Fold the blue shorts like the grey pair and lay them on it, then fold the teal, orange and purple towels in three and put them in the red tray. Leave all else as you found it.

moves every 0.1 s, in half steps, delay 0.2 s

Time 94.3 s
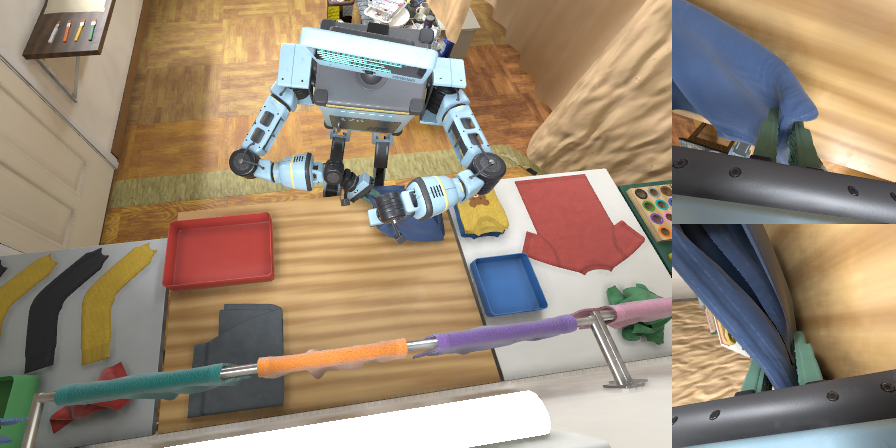C564 R547757397581554477443582492016e425730418 L544743370509596528402514486013e611692384

R496506500500500500493
R497504501
Re499494497
hold
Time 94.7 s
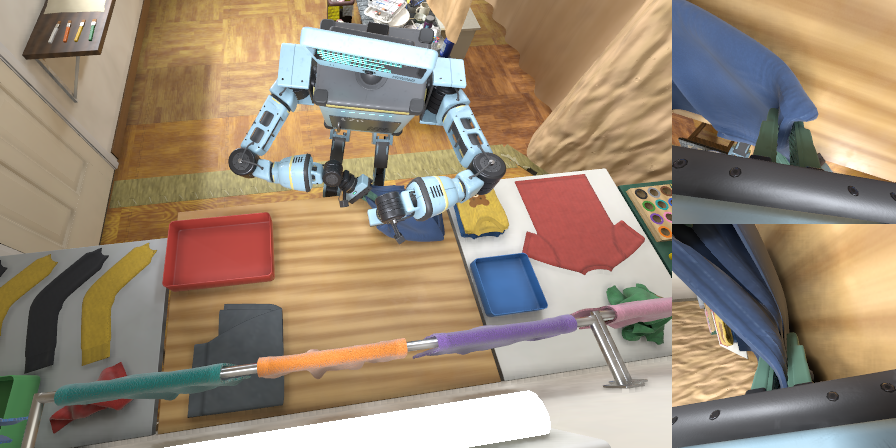C564 R546759396581554477443582491009e425731419 L544743370509596528402514486013e611692384

hold
hold
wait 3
R501496503500500504500 L501496498
R502490504501500510500 L502494497
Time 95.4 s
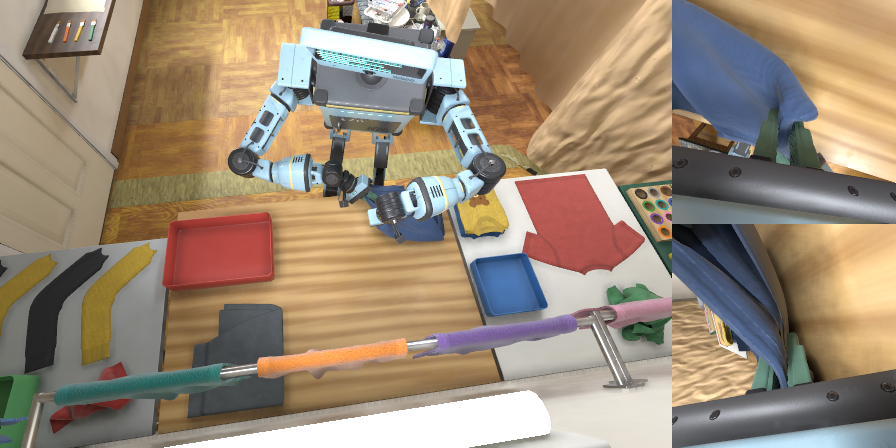C564 R546759396581554477443582491009e424730419 L544743370509596528402514486013e611692384

R501482505501500514500 L504490498497500501500
R503476506501498519500 L504490498
R506470506500498523500 L505488499499500502500
R506468506499498525500 L505488499499500502500
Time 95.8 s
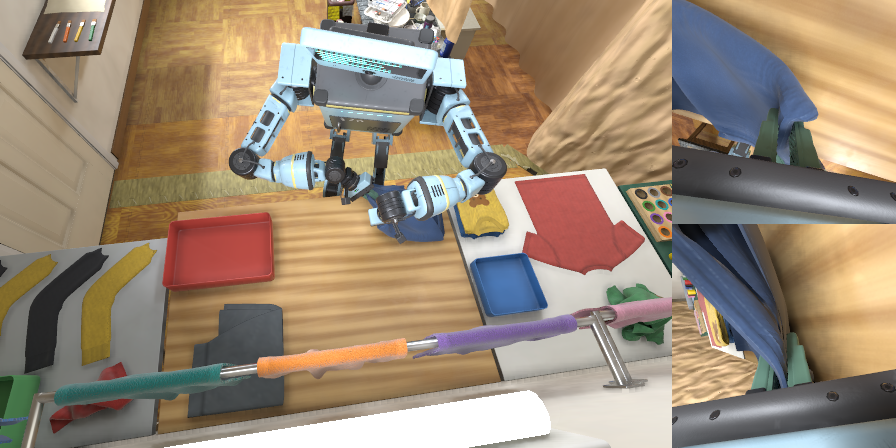C564 R546756397577560478437577492009e426727416 L545742370509596527402513486013e611692384

R504468505499496525500e536438461 L504490500498500503500
R503468506499496525500e537434464 L504490500
R501466505499498525500 L504490500497500501500
R503466506501498526500 L504490500497500501500
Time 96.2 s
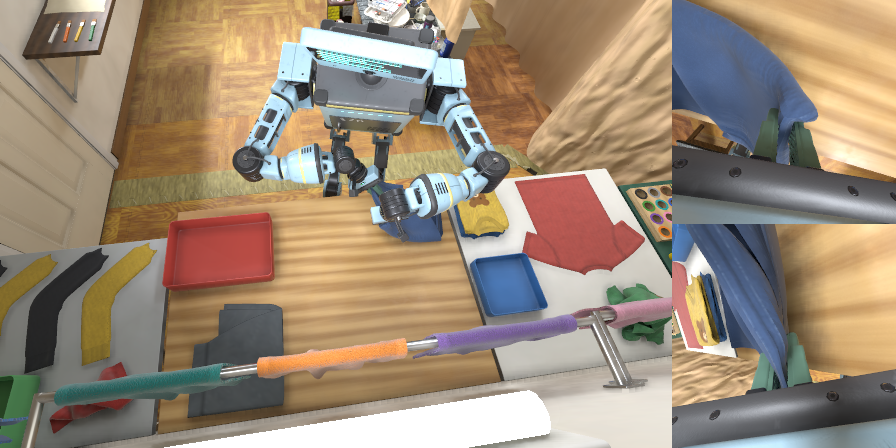C564 R547750398565573479424564490008e433716408 L546740369507596526402511486013e613691384

R503466506501498526500 L504490500
R503468506499498525500 L504490500499500502500
R501468505499498525500 L504490500498500503500
R502470504499498522500 L504492500
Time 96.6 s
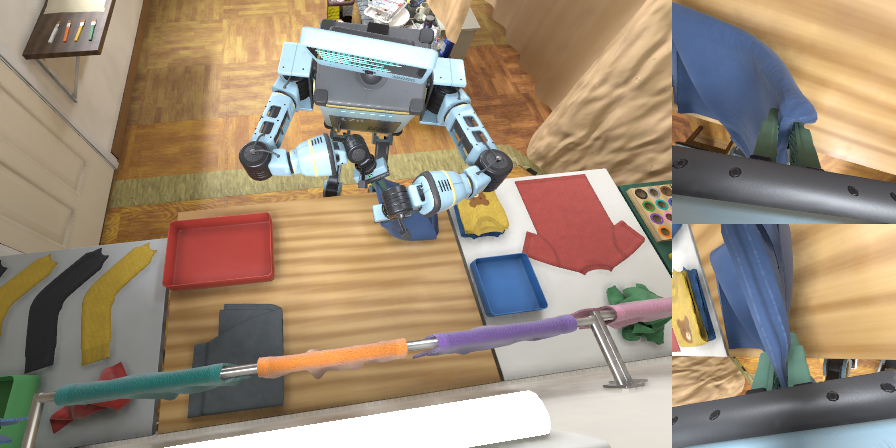C564 R548743399550584480414549488008e442704402 L547738369507597525402511486013e615690385

R502476504500498516500 L504494498
R501484505500498512500 L501496498
R500490504 L501498498497500501500e502490501
hold
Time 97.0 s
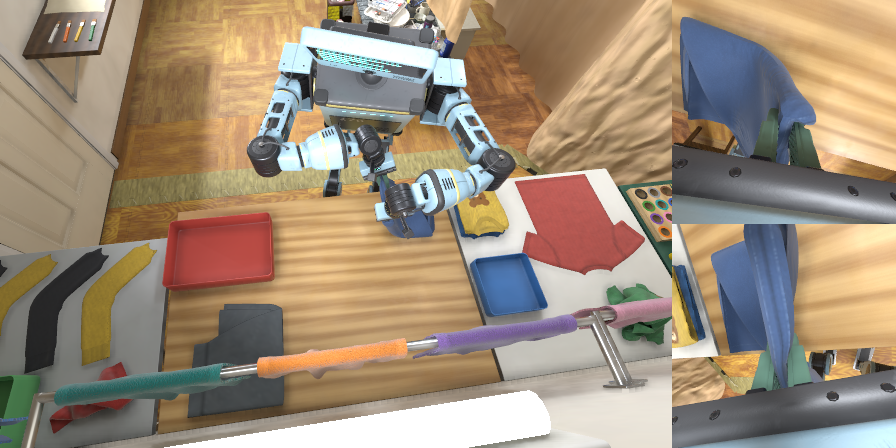C564 R548737400538591481408536487008e451694399 L548736369505597524401509486013e616689385

R499498502500500500500
hold
hold
hold
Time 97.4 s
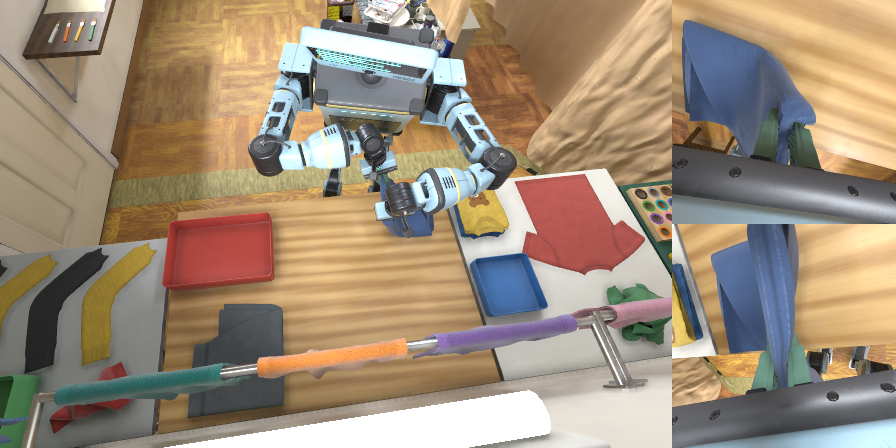C564 R548737400536591481407534487008e452693399 L548736370505597524401508486013e617688386

hold
hold
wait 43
R502494501499500502500 L502496497
R504488500500502504500 L504490498500502500500
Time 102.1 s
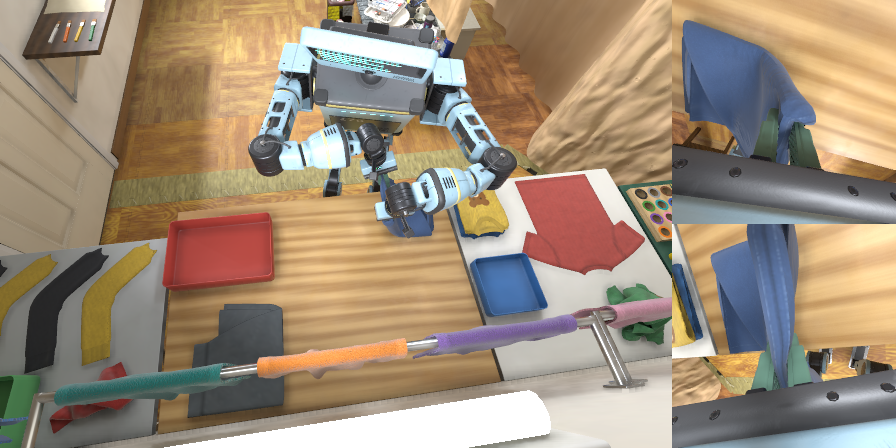C564 R548737400536591481407534487008e452693399 L548736370505597524401508486013e617688386

R508482502499502506500 L508484498
R510478503498502508500 L509482496
R509474501499502509500 L512476495497502501500
R510470499498502511500 L512472495
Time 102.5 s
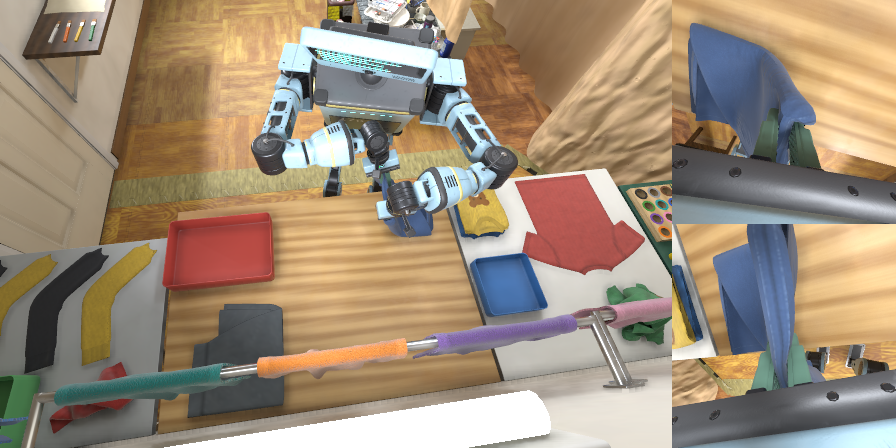C564 R549734400532593480406530487009e455690398 L549733369505597524401508487013e617687386

R512464500497502512500e532458500 L513468494499502502500
R513460498497502512500e535456504 L516466493
R512458495497502514500e536456505 L517462491498502503500e513470510
R510454494498502515500 L516458488498502503500e512458511
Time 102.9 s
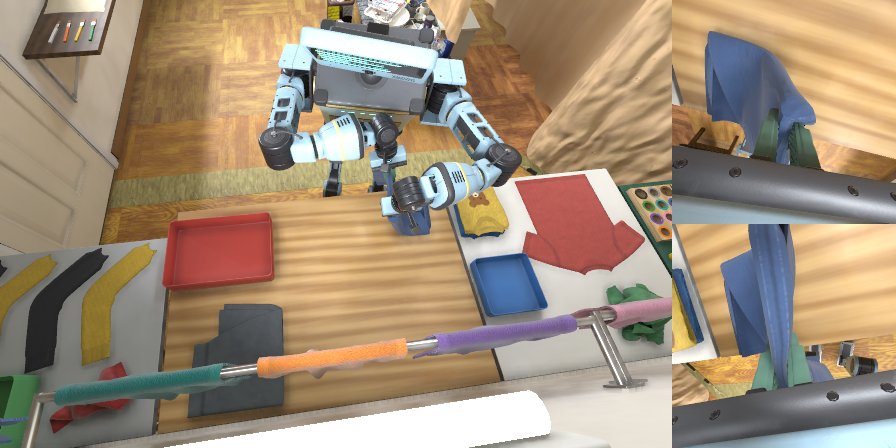C564 R552728399524595479403522488009e461683398 L551727369504597524401507488013e619685386

R508450493497500517500 L516454488497500505500e512462511
R508448491497500517500 L517452487497500505500e516476512
R506448490498500515500 L518452485499500506500e512472511
R503448488497500514500 L516454484499500506500e508460514
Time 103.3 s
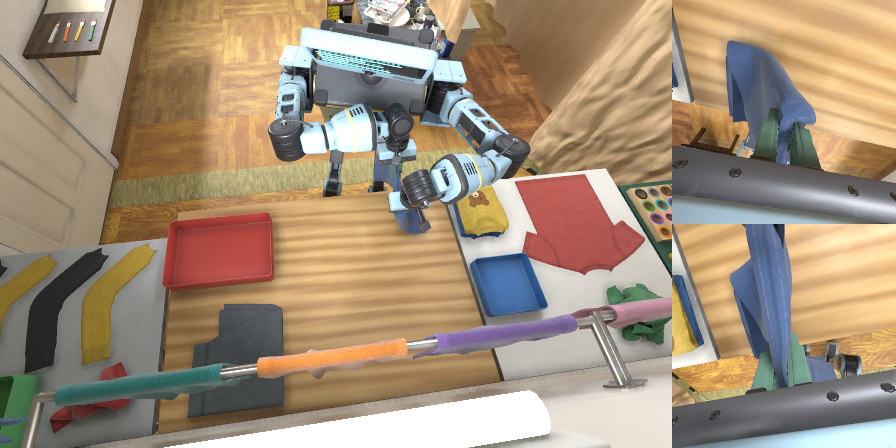C564 R553719398512597478401510489008e469675399 L554718367501597523401504489013e622678389

R501448487497500514500 L514454483497498505500
R499448486497498512500 L513452482497496505500
R495448481497490512500 L513452477498492508500
R489448475497484510500e503456518 L512452475497486510500
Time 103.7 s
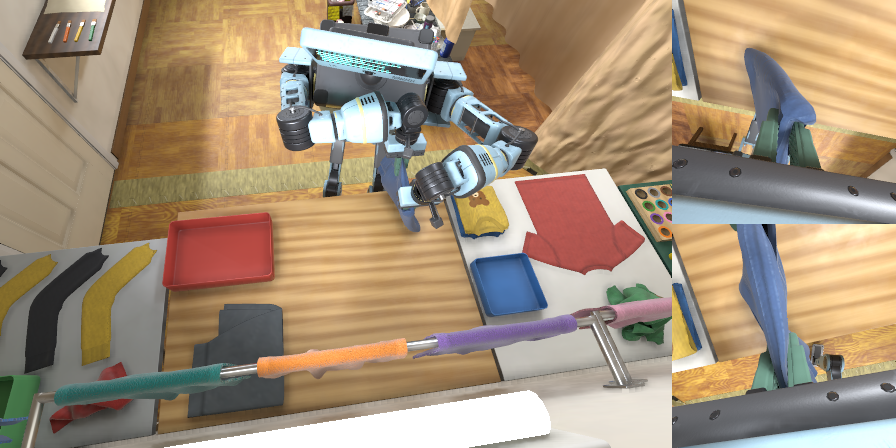C564 R554708395502597476401499489008e476667402 L557708364497597523401500488013e624671391

R486448471497480510500e493452521 L511454472495478509500
R483448469497476510500e492460518 L511454469494474510500
R481452468497472510500e490478510 L511456469496472511500
R479454467495470509500 L508458470496470511500
